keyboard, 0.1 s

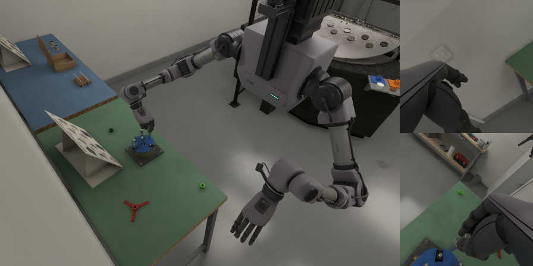R -226 980 952, 3 100 -2, 73 -3 -68, 5, tips 15 36 124, 21 55 126, 5 57 126, -12 43 56, -28 40 51. L 198 784 352, 0 100 0, 74 0 68, 96, tips 15 12 123, 26 -105 124, 5 -106 125, -16 -106 122, -40 -102 103. Base. Camera 1193, 4 72 69, 100 -5 0

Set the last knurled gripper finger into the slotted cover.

R> f9 x5
